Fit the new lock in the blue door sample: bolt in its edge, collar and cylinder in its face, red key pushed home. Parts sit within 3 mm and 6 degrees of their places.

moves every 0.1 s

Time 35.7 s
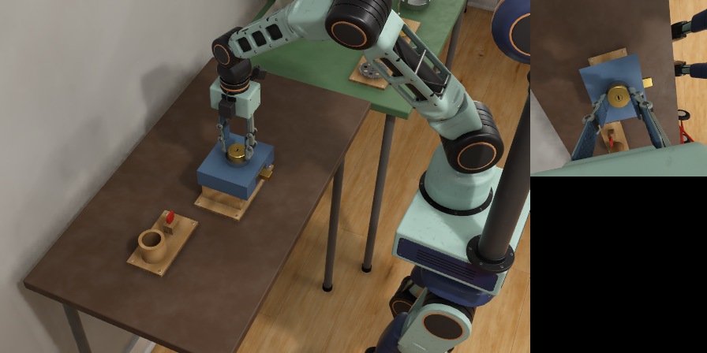C546 R479792554500600500591500458046e534671508

R500503500
hold
hold
R500499500
hold
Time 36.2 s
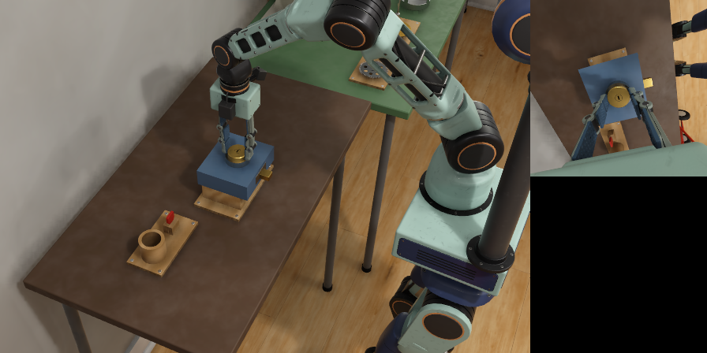C546 R479792554500600500591500458046e533671508

hold
hold
R500500500500500500512
hold
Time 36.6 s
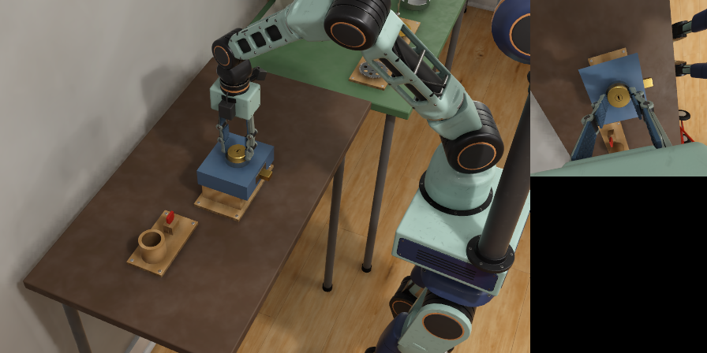C546 R479792554500600500591500458053e533671508

hold
hold
R500498500
R500491500
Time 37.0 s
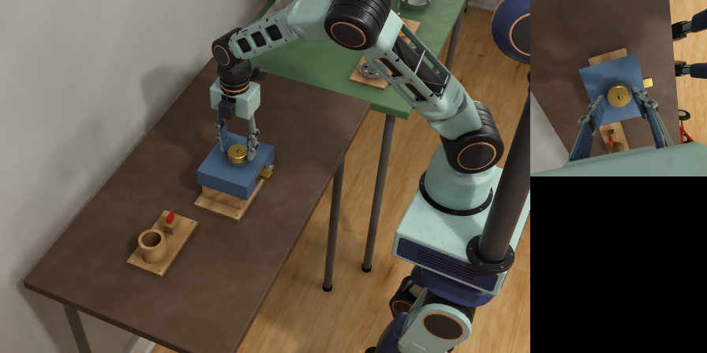C546 R479792554500600500591500458058e534671508

R499484498
R495478494500500500497
R486480487500500500494
R475494477
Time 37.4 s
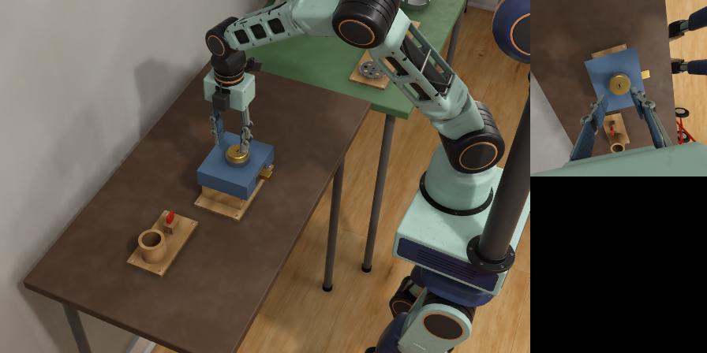C546 R474784550500600500591500458052e536669506

R467507470500500500497
R465513468
R465513468500500500497
R465514467
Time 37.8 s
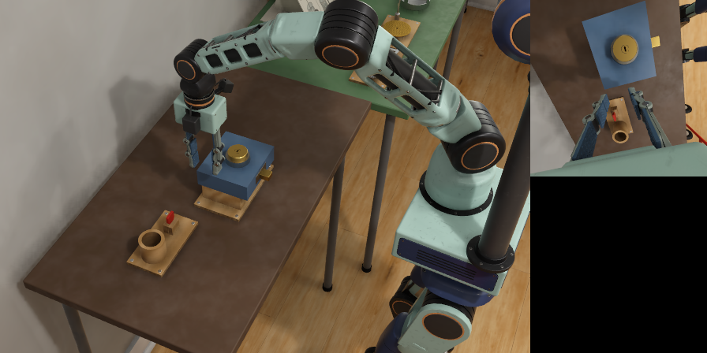C546 R459789536501600500591500458046e529676501

R465514467500500500497
R466513468
R467515470
R473520475
